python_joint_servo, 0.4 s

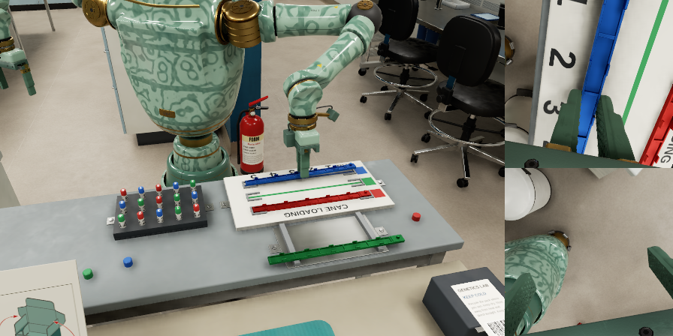R joints 14 124 -26 130 -91 64 -171, 319 -430 966, 0 0 -100, 0 -100 0, 110. L joints 79 109 -91 130 96 -80 -7, 288 494 886, 9 11 -99, 82 56 14, 16. Torso joints 291. Base. Camera 1077 692 1457, -75 -32 -57, -39 92 0
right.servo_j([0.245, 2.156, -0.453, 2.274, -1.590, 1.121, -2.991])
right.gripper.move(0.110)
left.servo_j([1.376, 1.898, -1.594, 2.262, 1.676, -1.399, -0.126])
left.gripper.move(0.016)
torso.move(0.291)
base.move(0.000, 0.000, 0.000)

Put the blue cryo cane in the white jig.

left.servo_j([1.372, 1.886, -1.605, 2.260, 1.660, -1.378, -0.120])
left.gripper.move(0.000)
